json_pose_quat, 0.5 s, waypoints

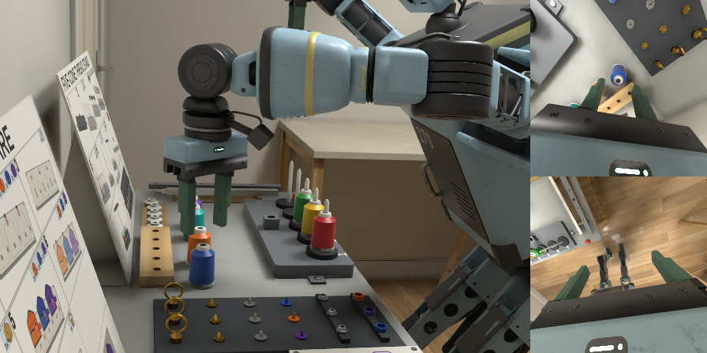R 406 -148 336, 0 0 -100, 0 -100 0, 110. L 582 450 96, 0 0 -100, 75 66 0, 48. Base. Camera 573 1288 383, -8 -96 -25, -100 7 7
{"right": {"position": [0.406, -0.148, 0.336], "rotation": [0.001, -1.000, 0.001, 0.000], "gripper": 0.110}, "left": {"position": [0.582, 0.450, 0.096], "rotation": [0.002, -0.410, -0.912, 0.001], "gripper": 0.048}, "base": [0.000, 0.000, 0.000]}

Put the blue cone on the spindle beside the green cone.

{"left": {"position": [0.582, 0.450, 0.040], "rotation": [0.002, -0.414, -0.910, 0.001]}}
